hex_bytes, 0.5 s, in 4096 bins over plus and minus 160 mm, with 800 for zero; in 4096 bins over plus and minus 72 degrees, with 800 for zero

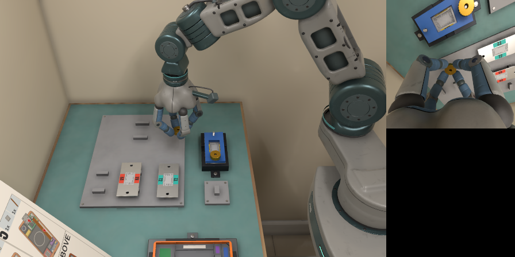R -45 692 750, 0 100 0, -93 0 -36, 21, tips 0 -21 156, 20 0 156, 0 20 156, -20 0 156. Base. Camera 761, 0 68 74, 100 1 0

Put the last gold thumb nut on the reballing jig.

8776207D98028032EEF4B800800800800800800800800800800800800800800800
